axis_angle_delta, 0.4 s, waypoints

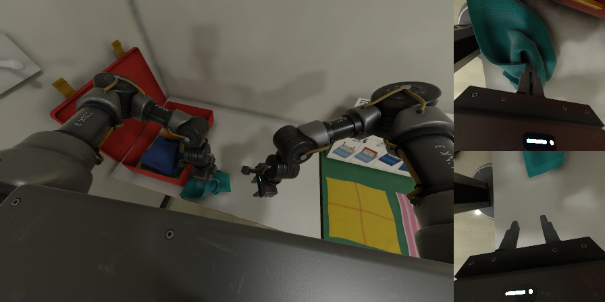R 335 -67 896, -1 20 -98, 97 24 4, 44. L 364 134 852, -1 -11 -99, 99 -10 0, 3. Base. Head 10 58. Camera 118 12 1499, 52 9 -85, 17 -98 0

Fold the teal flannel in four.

left position: 0.3 0.2 0.6; rotation: 0.03 -0.97 0.24 0.1; gripper: 0.1
base: 0.0 0.0 0.0
